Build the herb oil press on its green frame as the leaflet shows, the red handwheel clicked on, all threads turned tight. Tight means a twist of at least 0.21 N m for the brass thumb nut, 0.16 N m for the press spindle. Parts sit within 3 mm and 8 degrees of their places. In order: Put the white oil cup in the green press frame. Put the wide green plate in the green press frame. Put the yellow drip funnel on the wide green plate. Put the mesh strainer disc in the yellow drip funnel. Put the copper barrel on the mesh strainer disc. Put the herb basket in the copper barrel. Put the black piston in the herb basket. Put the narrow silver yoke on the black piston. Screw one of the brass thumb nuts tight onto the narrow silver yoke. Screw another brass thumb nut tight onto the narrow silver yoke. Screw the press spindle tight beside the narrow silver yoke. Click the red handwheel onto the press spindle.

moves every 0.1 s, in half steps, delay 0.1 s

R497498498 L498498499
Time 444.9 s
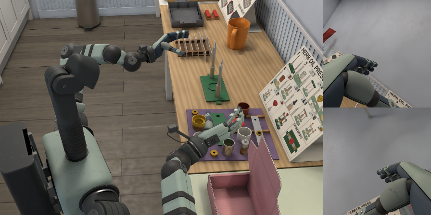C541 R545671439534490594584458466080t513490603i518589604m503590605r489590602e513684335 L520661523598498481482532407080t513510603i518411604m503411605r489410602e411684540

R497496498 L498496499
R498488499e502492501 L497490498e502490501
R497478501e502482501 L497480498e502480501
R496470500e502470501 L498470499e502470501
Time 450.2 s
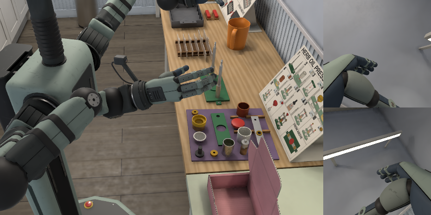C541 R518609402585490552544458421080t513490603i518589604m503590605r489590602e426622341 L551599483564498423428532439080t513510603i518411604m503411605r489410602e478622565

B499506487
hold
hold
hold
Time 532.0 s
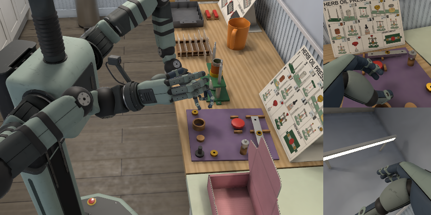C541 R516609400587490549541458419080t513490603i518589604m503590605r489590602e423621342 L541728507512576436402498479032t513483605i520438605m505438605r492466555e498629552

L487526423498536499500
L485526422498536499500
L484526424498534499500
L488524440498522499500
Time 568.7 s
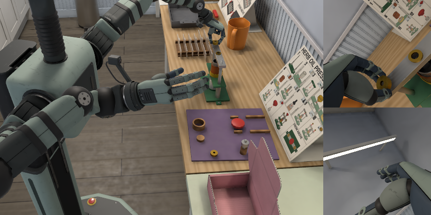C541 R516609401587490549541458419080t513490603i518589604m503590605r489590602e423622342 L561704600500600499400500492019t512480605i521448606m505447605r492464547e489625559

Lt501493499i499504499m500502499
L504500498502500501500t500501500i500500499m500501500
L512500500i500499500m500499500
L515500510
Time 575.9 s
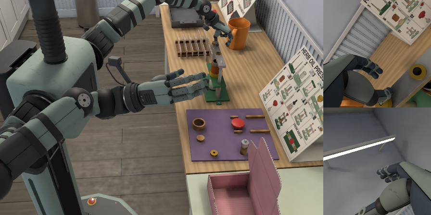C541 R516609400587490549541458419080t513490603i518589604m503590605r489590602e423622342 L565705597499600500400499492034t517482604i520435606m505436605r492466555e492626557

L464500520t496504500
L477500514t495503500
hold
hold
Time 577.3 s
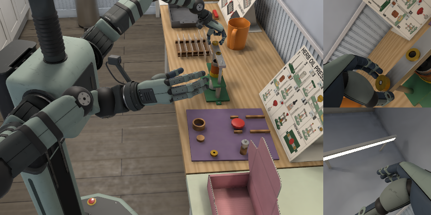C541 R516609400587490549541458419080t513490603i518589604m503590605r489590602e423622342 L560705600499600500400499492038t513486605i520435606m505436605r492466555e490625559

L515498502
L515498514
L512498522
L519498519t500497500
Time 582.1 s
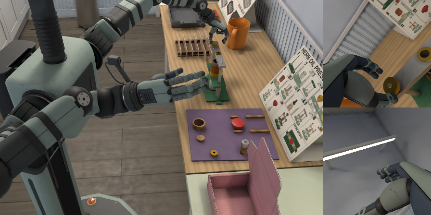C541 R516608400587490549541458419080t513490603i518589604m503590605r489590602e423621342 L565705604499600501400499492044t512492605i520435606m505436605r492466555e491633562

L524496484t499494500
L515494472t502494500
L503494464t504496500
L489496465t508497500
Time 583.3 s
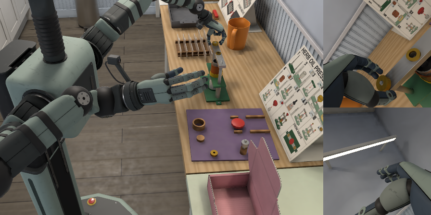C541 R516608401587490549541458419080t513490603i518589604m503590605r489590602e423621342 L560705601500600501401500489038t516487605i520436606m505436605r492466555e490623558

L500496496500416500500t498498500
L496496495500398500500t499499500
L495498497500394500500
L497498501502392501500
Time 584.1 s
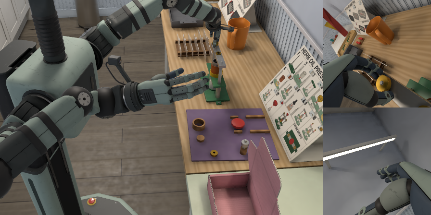C541 R516609400587490549541458419080t513490603i518589604m503590605r489590602e423621342 L560705600500600500494500400035t513485605i520437606m505437605r492466555e507629536

L497500498500418500500e533606488
L497498498500434500500
L495496497501462503500
hold
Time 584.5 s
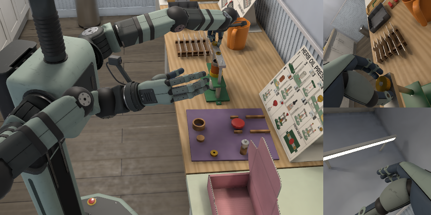C541 R516609400587490549541458419080t513490603i518589604m503590605r489590602e423621342 L561705600500600501548501412035t513485605i520437606m505437605r492466555e511648536

hold
hold
hold
hold
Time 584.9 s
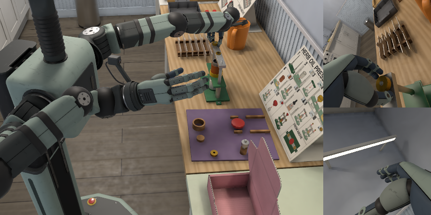C541 R516609400587490549541458419080t513490603i518589604m503590605r489590602e423621342 L560705600499600500550501413035t513485605i520437606m505437605r492466555e511649536

L497498498
hold
hold
L495498497
L495498497501500498500
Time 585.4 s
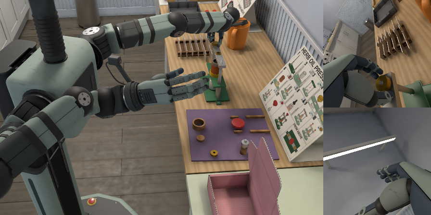C541 R516609400587490549541458419080t513490603i518589604m503590605r489590602e423621342 L560705600499600500550501413035t513485605i520437606m505437605r492466555e511648536

hold
L494498499
hold
Lt500496500i500505500m500503500
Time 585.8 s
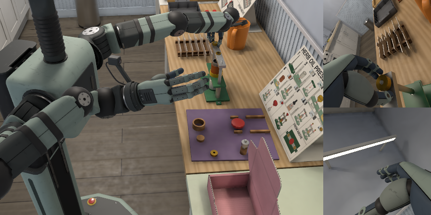C541 R516609400587490549541458419080t513490603i518589604m503590605r489590602e423621342 L560705600500600501550501413035t513485605i520437606m505437605r492466555e511647536

Lt500493500i500506500m500507500
Lt500495500i500507500m500510500
Lt500495500i500507500m500505500
Lt499500500i500503500m500502500
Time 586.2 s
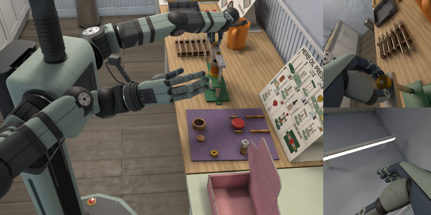C541 R516609400587490549541458419080t513490603i518589604m503590605r489590602e423621342 L560705600500600501550501413023t513480605i520444606m506444605r492466555e511647536

Lt501482495i499509497m499506497r500500499
Lt503467486i498516493m499514493r500500497
Lt503469487i498515494m499513494
L496498500500514500500i498516495m500514495
L496498500500540500500r500500498
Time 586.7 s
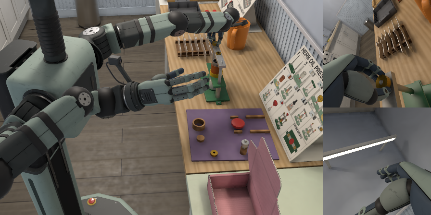C541 R516609400587490549541458419080t513490603i518589604m503590605r489590602e423621342 L560705600500600500546501411019t514477604i520445605m505445604r492466553e511645535

L494498499500556500500t502472489m500513495r500500498
L496498500500562500500t501474490i497514495m499511495r500500498e483422485
L497498501500554500500t499476491i497514495r500500498
L497498498501538498500t498477491i498513495m500509496r500500498
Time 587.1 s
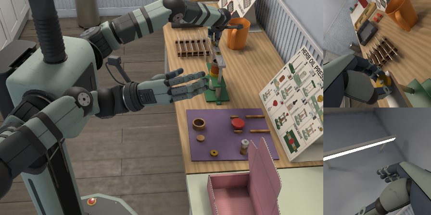C541 R516609400587490549541458419080t513490603i518589604m503590605r489590602e423622342 L560705600499600500506501400018t517477604i520445606m504447604r492466550e508629532

L498498499500526500500t496478492r500500498
L498498499500522500500t495479493i499513496m501507497r500499498
L498498499500520500500t495478492i498513496m500508497
L498498499500520500500
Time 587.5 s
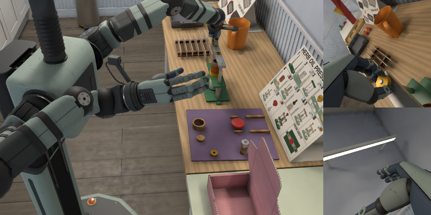C541 R516609400587490549541458419080t513490603i518589604m503590605r489590602e423621342 L560705600499600501489501401019t517477604i520445606m505447604r492466548e506625533

L498498499500496500500t495477492r500499499
hold
hold
hold
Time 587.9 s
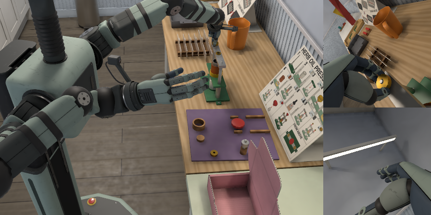C541 R516609400587490549541458419080t513490603i518589604m503590605r489590602e423621342 L560705600499600501491501400018t511476604i520444606m504447605r492465547e506626533

Lt503479492i498514495r499499500
L498498499t502485495i499510497m500506498r500499500
Lt500496499i500503499m500502499r501500500
Lt499500500i500499500m500499500r501501500
Lt499500500r500501500
Lt500501500i499499500m500499500
Li500499500m500499500
Lt500503500i500497500m500497500
Lt501507500i500493500m500492500r500501503
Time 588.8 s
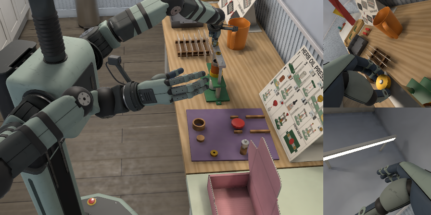C541 R516609400587490549541458419080t513490603i518589604m503590605r489590602e423621342 L560705600499600501491501400023t510479604i520442606m504444605r492465547e506626532

Lt502508500i500493500m501489500r500501504
Lm501493500r500500506
Lr500501505
Lr500500504
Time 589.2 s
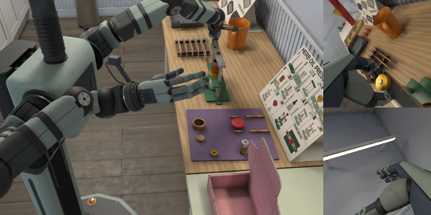C541 R516609400587490549541458419080t513490603i518589604m503590605r489590602e423621342 L560705600499600501491501400039t512486604i520435606m505435605r492466553e506626532

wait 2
Li500501499r500500501
L498498499t501499500
Lt501491499i499505499m500504499r500500499
L498498499t500499500i500501500m500501500r500501500
Lt500497500i500503500m500504500
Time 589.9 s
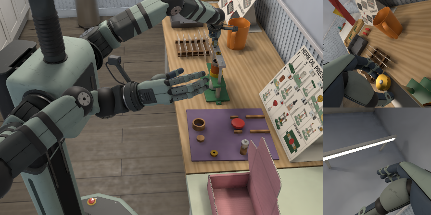C541 R516609400587490549541458419080t513490603i518589604m503590605r489590602e423621342 L560705600499600501491501400033t513483604i520438605m505436605r492466555e506626533

Lt500496501i500505501m500506501r500500501
Lt500492501i500509501m500509501
Lt501491498i499504499m500504499
Lt503472490i498514496m499514495r500500498
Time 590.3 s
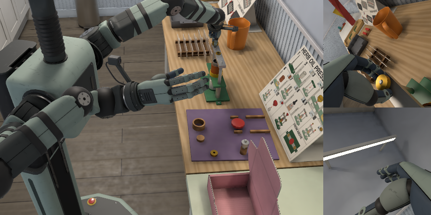C541 R516609400587490549541458419080t513490603i518589604m503590605r489590602e423621342 L560705600499600501491501400023t513479605i520443606m505443606r492466556e506626533

Lt505459478i497521491m499520490
L497498501500504500500t506459476i497523491m499521490r500500497
L497496501500520500500t507459475i498524490
L497496501501534498500t507459475m499520490r500500498
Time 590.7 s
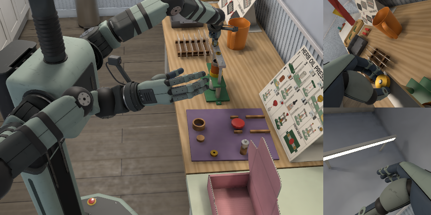C541 R516609400587490549541458419080t513490603i518589604m503590605r489590602e423621342 L560705600499600501487500401018t512475604i516444605m506446604r492466553e506625533

L498496499501542498500r500500498
L498496499500544500500t505461478i503523491m499517492r500500498
L500496500500544500500t502464481i504521492m500515493r500500498
L500496500500544500500t499466483m501513494r500500498
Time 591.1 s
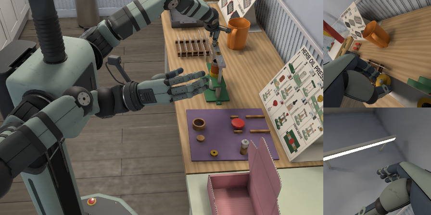C541 R516608400587490549541458419080t513490603i518589604m503590605r489590602e423621342 L560705600499600501458500409016t517475604i512443605m502448604r492466551e502620536

L501496498500544500500t496468484m502510495r500500498
L502496497498544499500t494470486i502518494m502508496r500499498
L503496495499546497500t493473488i501516495m501506497
L503496495501544498500t491475490i501515496m501505498
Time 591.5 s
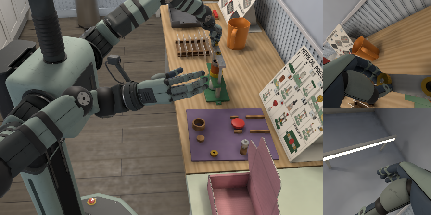C541 R516608401587490549541458419080t513490603i518589604m503590605r489590602e423622342 L559705601499600500431500427016t518475604i518443605m504449604r492466548e499618541

L499498497500490500500t491476490i500514496r500499499
Lt490476490
Li499516495m500505498
Lr499499499
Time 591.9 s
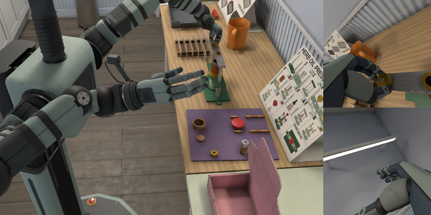C541 R516609400587490549541458419080t513490603i518589604m503590605r489590602e423622342 L559705601499600501432500427018t514475604i520442606m505448604r492464547e499618541

hold
Lt496483494i499511497m500504498
Lt499495499i500503500m500501500r501501500
Lt500501500i499500500m500499500r501501501
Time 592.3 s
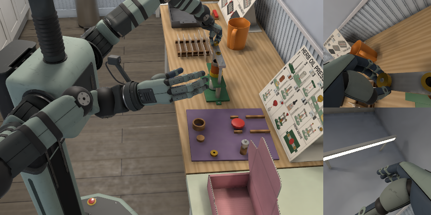C541 R516608400587490549541458419080t513490603i518589604m503590605r489590602e423621342 L559705601499600501432500427019t514476604i520442606m504448604r491464546e499618541

L499498497i500499500
Lm500499500
Lt499500500i500499500m500499500
Lt499502500i500496500m500496500
Lt499507499i500493499m501491500r500501502
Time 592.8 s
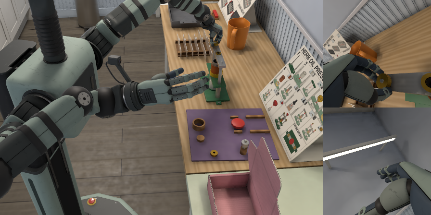C541 R516609400587490549541458419080t513490603i518589604m503590605r489590602e423621342 L560705601499600501432500427024t514479605i520440606m504445605r492465547e499618541

Lt499510499i500493499m501487500r500501504
Lt499507500i500496500m501491500r500502505
Li500499500m500496500r500501505
Li500501500r500500504
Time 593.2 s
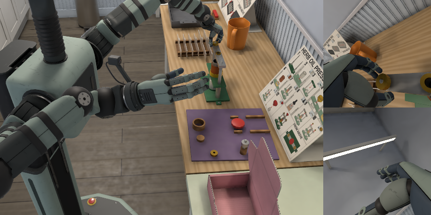C541 R516609400587490549541458419080t513490603i518589604m503590605r489590602e423621342 L560705600499600501431500427041t513487604i520433605m505434605r492467552e499618541

Lt500499500m500501500
Li500501500
Lr500500501
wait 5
L497498501
hold
hold
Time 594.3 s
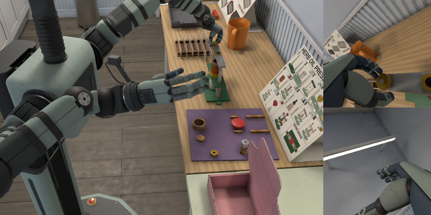C541 R516609400587490549541458419080t513490603i518589604m503590605r489590602e423621342 L560705601499600501432500427039t513487604i520435605m505435605r492466555e499618541

L497494498
L497480498
L494464494500502500500
L486462473500510500500
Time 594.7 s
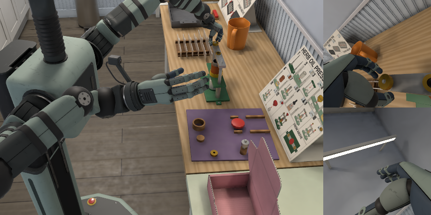C541 R516609400587490549541458419080t513490603i518589604m503590605r489590602e423621342 L559702600499600500431500427039t513487604i520435605m505435605r492466555e498616540

L481470448500518500500
L476482421500526500500
L473492403500532500500
L476502395500534500500
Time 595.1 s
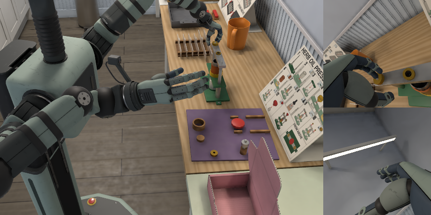C541 R516609400587490549541458419080t513490603i518589604m503590605r489590602e423621342 L555698585499600501419500441039t513487604i520435605m505435605r492466555e494606532

L480510396500534500500t500501500
L483518395500534500500
L485522396499536502500i500499500m500499500
L488522398499534502500
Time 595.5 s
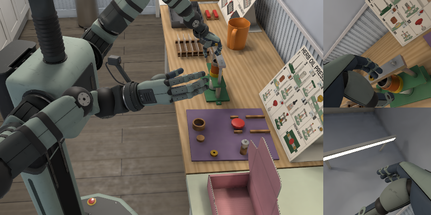C541 R516609400587490549541458419080t513490603i518589604m503590605r489590602e423621342 L552702562499600501407500464040t512487604i520435605m505435605r492466555e492602524

L488524398500534500500
L488528398498534499500
L490530399497534501500
L491532400499534502500
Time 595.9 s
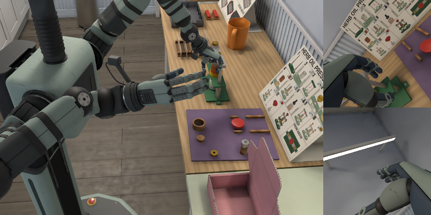C541 R516609400587490549541458419080t513490603i518589604m503590605r489590602e423621342 L550708540499600501401499489041t512487604i520434605m505434605r492466555e493602517

L493532401500534500500
L494534400500536500500e521522459
L494536400500536500500
L494538400498534499500
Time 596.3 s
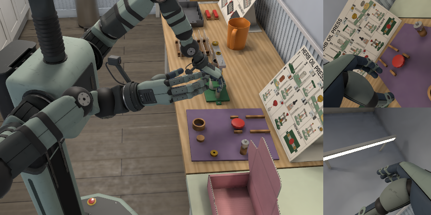C541 R516609400587490549541458419080t513490603i518589604m503590605r489590602e423622342 L549715518499600501401499516041t512487604i520434605m505434605r492466555e497606508

L495538402498534499500
L497538404500534500500
L498540405500534500500
L500544406500534500500
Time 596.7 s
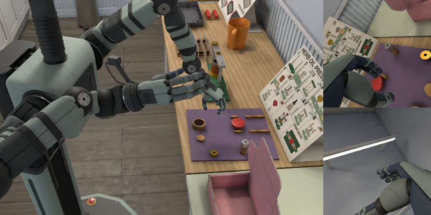C541 R516609400587490549541458419080t513490603i518589604m503590605r489590602e423621342 L548724497499600501408499540041t512487604i520434605m505434605r492466555e502612500

L502546407498534499500
L503546412498534499500
L504546422500530500500
L502542447500520500500
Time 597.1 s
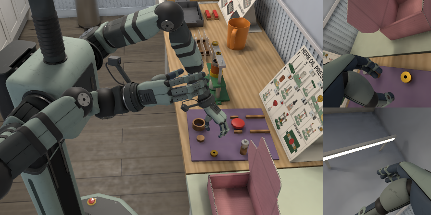C541 R516609400587490549541458419080t513490603i518589604m503590605r489590602e423621342 L549735477499600501421499561041t512487604i520434605m505434605r492466555e506622492

L499534476498510499500
L497518493
L499504502500500500500
hold
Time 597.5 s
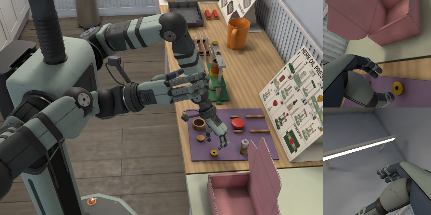C541 R516609400587490549541458419080t513490603i518589604m503590605r489590602e423621342 L549740474500600501424499565041t512487604i520434605m505434605r492466555e507627491

hold
hold
hold
L501500503
L501500506
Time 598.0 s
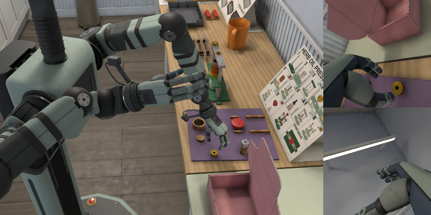C541 R516609400587490549541458419080t513490603i518589604m503590605r489590602e423621342 L550740474500600501424499565041t512487604i520434605m505434605r492466555e507627491

hold
hold
hold
L497518501498500499500
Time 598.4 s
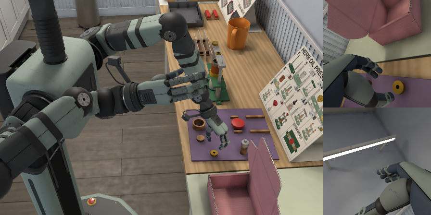C541 R516609400587490549541458419080t513490603i518589604m503590605r489590602e423621342 L550740474499600501424499565041t512487604i520434605m505434605r492466555e508627491

L497536501
L499544502
L500544500
L500542500
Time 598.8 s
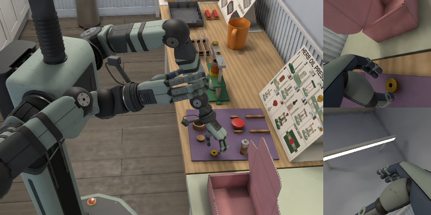C541 R516609400587490549541458419080t513490603i518589604m503590605r489590602e423621342 L550749474500600500424499565041t512487604i520434605m505434605r492466555e510635492

L499534502
L497518501
L497504501
hold
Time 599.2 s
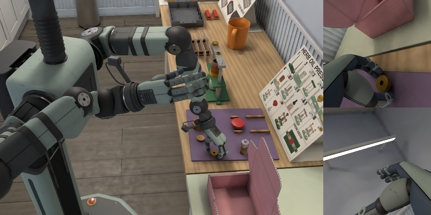C541 R516609400587490549541458419080t513490603i518589604m503590605r489590602e423621342 L550753474500600500424500565041t512487604i520434605m505434605r492466555e512639492

Lt500498500i500502500m500501500
Lt500495500i500505500m500504500
hold
Lt500496500i500505500m500504500
Lt500496500i500505500m500504500
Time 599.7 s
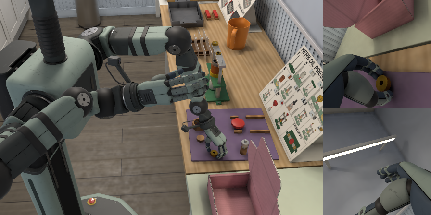C541 R516609400587490549541458419080t513490603i518589604m503590605r489590602e423621342 L550753474500600500424500565032t513483604i520439605m505438605r492466555e512640492

Li500505500m500504500
Lt500497500i500505500m500504500
Lt500497500i500505500m500504500
Lt500496500i500505500m500504500
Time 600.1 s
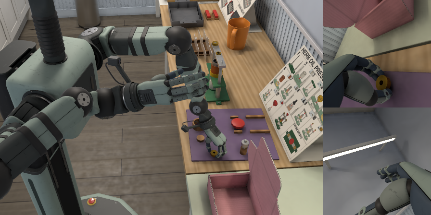C541 R516609400587490549541458419080t513490603i518589604m503590605r489590602e423621342 L550753474500600500424500565024t513480604i520444605m505442605r492466555e512639492

Lt500501500i500499500m500504501
Li500499500m500504501
Lt500495499i499504499m500501500
Lt501487497i499508498m500503498r500500498
Lt501486497
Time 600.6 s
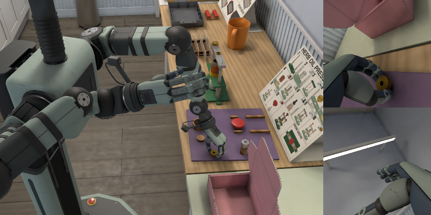C541 R516609400587490549541458419080t513490603i518589604m503590605r489590602e423621342 L550753474500600500424500565022t513480604i520445605m505445606r492466555e512639492

L499500502t501486496i499507498m500504497r500500497
Lt502486497i499508498m500505498
Lr500500498
Lt502486497m500506498r500500498
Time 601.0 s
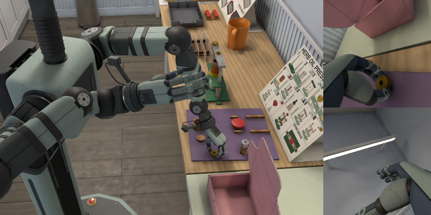C541 R516609400587490549541458419080t513490603i518589604m503590605r489590602e423621342 L550753474500600500424500565020t512478604i520446605m505445605r492466552e512640492

Lt502485496i498509498r500500498
L499496502r500500498
L498480503t502484495i498509497r500500498
L499464509i499510497r500500498
